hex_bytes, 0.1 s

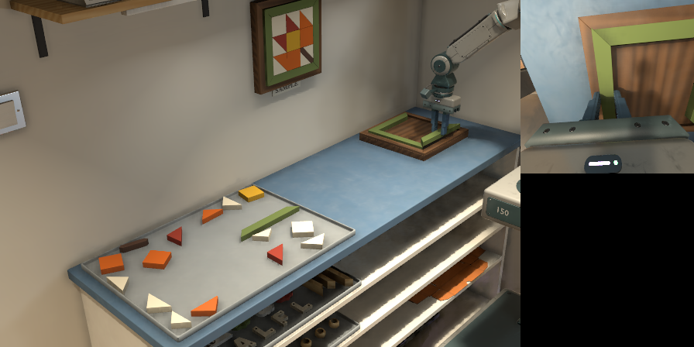R 549 859 2008, -1 100 -2, -69 0 73, 25. Base. Camera 918, -2 44 90, 100 5 0

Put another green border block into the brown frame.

7FD7F584180A7F77F2D02800800800
